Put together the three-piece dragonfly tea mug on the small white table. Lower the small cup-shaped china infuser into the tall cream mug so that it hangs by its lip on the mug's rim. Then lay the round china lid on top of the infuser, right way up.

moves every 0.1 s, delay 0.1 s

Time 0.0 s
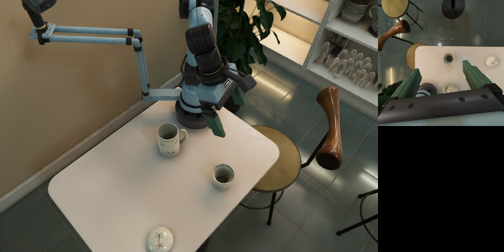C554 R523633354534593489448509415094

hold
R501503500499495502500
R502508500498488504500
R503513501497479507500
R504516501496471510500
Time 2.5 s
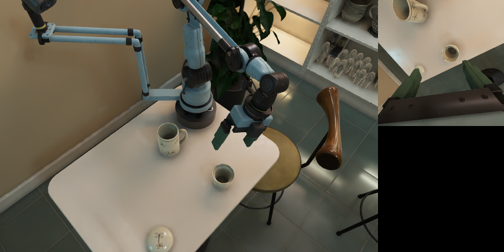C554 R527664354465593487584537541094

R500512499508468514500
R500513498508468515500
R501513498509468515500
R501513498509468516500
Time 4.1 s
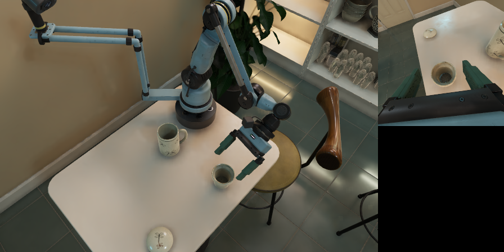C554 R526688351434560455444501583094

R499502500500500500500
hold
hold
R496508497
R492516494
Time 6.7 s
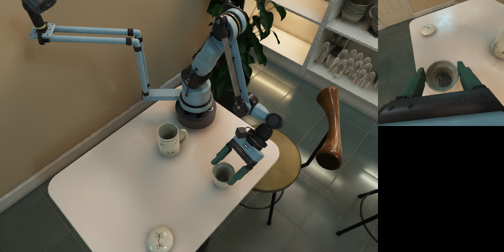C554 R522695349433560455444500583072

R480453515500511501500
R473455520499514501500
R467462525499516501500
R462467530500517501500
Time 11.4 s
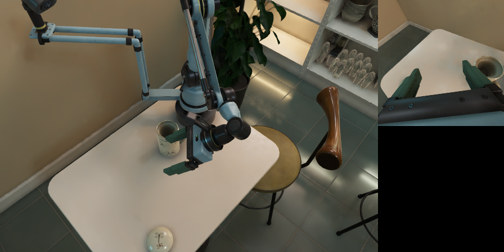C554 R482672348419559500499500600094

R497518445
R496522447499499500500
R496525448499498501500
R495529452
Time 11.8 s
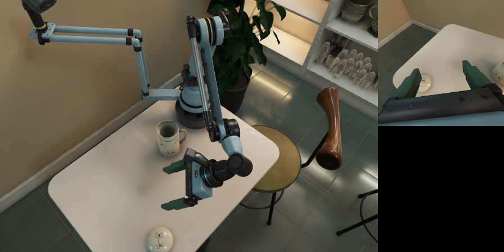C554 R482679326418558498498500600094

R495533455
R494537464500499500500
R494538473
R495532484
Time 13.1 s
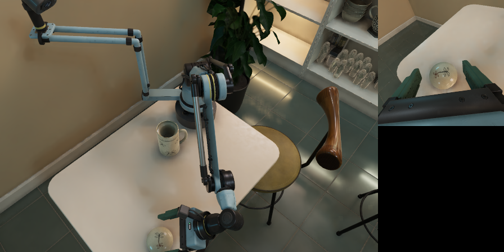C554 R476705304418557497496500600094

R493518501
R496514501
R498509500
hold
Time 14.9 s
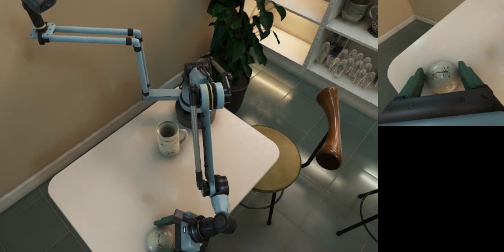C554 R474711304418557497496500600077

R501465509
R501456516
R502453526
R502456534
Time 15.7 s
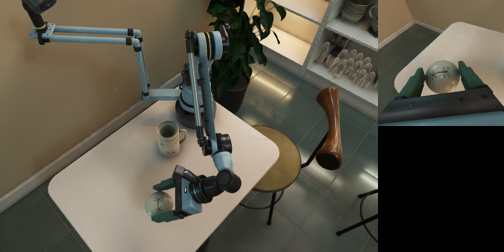C554 R475681325418557497496500600077

R503482554
R503485555
R503489556501501500500
R503492556
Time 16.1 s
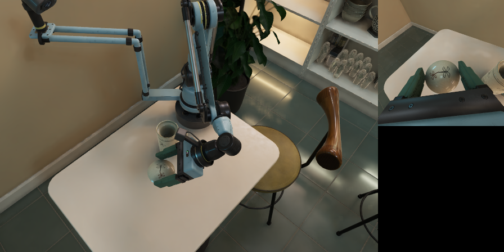C554 R476674347418557498498501600077

R504495556501502500500
R504498556
R503502553
R502506547500501500500
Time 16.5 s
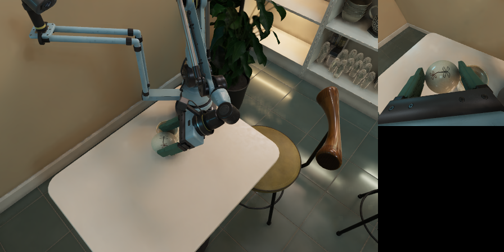C554 R477673369418557499499500600077

R502507535
R502507525
R501504514
hold
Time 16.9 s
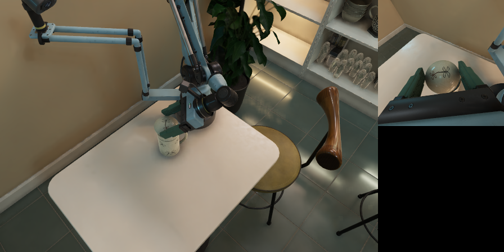C554 R477675382418557499499500600077

R500500500
hold
hold
R501506500
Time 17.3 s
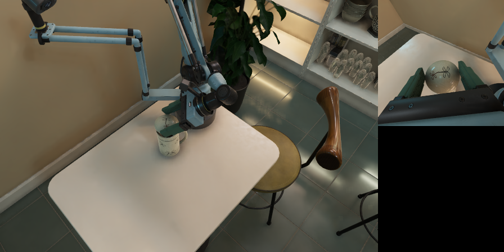C554 R477676383418557500500500600077

R501512500
R501513499
R500511499
R500508500
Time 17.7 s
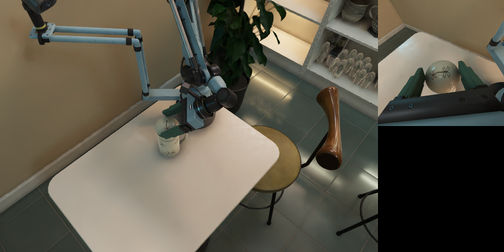C554 R478680383418557500500500600077

R500506500
hold
hold
hold
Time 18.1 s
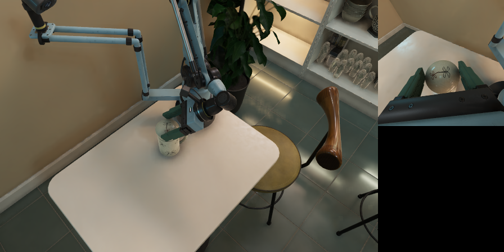C554 R478682383418557500500500600076

R500501500500500500518
hold
hold
hold
R500499500
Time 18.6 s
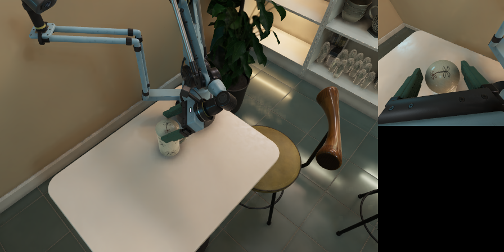C554 R478682383418557500500500600094

R501493499
R502486498
R505476495
R508468492
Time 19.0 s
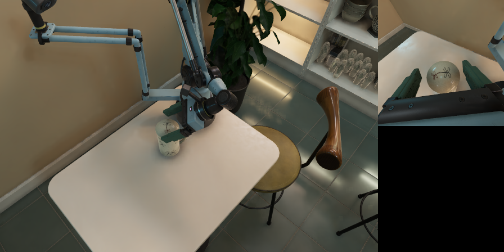C554 R478678382418557500500500600094

R510465489
R511468488
R511475488
R509483491
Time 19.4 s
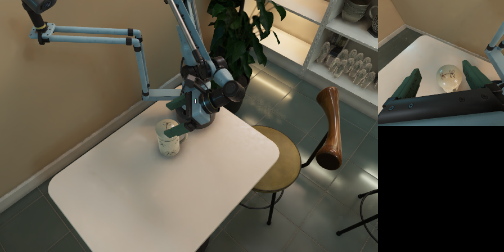C554 R482666378418557500500500600094

R505491494
hold
hold
R500500500
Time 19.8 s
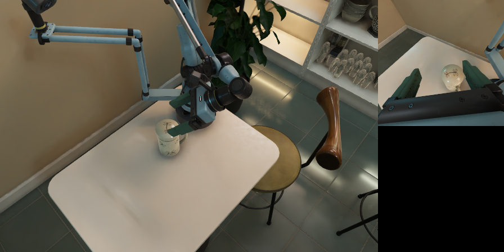C554 R484662376418557500500500600094

hold
hold
hold
hold
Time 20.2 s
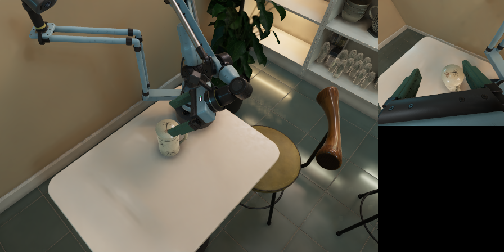C554 R484662376418557500500500600094

hold
hold
hold
hold
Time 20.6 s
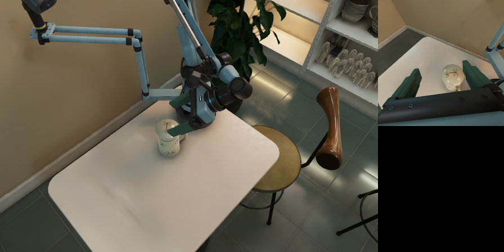C554 R484662376418557500500500600094

done
